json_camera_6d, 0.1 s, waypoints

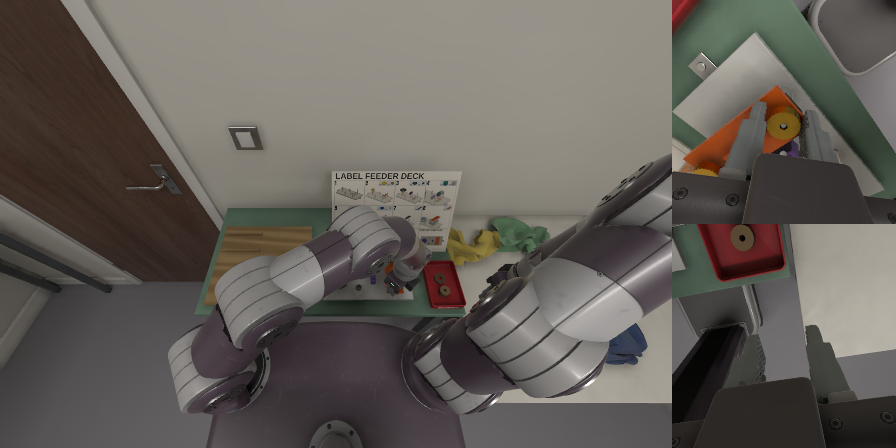R 403 193 645, 1 57 82, 100 -1 0, 39. L 188 196 787, 1 57 82, -77 53 -36, 32. Base. Head 0 55. Camera 1684, 0 -57 -82
{"right": {"position": [0.403, 0.193, 0.645], "rotation": [-0.007, -0.824, 0.567, 1.000, -0.008, -0.001], "gripper": 0.039}, "left": {"position": [0.188, 0.196, 0.787], "rotation": [0.642, 0.629, -0.439, -0.766, 0.531, -0.362], "gripper": 0.032}, "base": [0.000, 0.000, 0.000], "head": [0.000, 0.961]}

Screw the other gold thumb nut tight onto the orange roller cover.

{"right": {"position": [0.403, 0.192, 0.645], "rotation": [-0.017, -0.821, 0.571, 1.000, -0.019, 0.003], "gripper": 0.039}, "left": {"position": [0.188, 0.197, 0.788], "rotation": [0.989, 0.121, -0.088, -0.150, 0.809, -0.568], "gripper": 0.032}, "base": [0.000, 0.000, 0.000], "head": [0.015, 0.952]}
